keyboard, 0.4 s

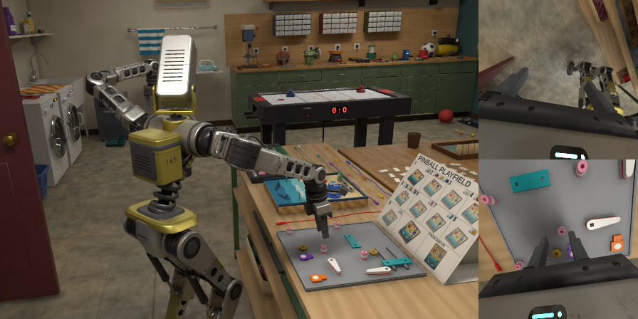R 253 659 1201, 18 98 3, 16 1 -99, 40. L -414 390 1955, 0 100 0, 76 0 -66, 110. Base. Camera 748, -1 32 95, 100 3 0

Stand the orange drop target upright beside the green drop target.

R> a29 f6 s92 k1 j6
